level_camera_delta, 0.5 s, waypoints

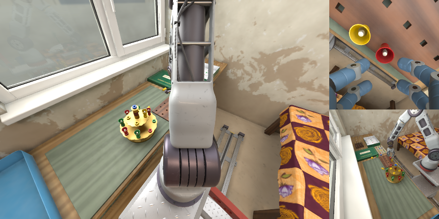R 112 529 596, 20 98 2, -13 0 99, 39, tips 19 -28 146, 18 27 147, -18 27 146, -18 -27 146. Base. Head -53 45. Camera 623, 0 71 71, 100 0 0

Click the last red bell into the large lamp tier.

R498533502500500500483t500510500i500489500m500490500r500510500 B500500500
